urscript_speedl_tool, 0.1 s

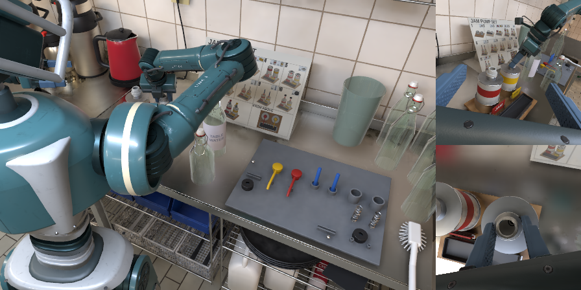R -192 655 951, 2 91 41, 100 0 -4, 36. L -500 545 938, 98 10 16, 16 1 -99, 110. Base. Camera 819, 0 68 73, 100 0 0

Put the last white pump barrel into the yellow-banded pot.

speedl(in_tool([0.001, 0.000, 0.000, 0.01, -0.07, -0.01]), a=5) # right
rq_move(135) # right
speedl(in_tool([0.000, 0.000, 0.000, 0.00, 0.00, 0.00]), a=5) # left
rq_move(0) # left
set_base([0.000, 0.000, 0.00])
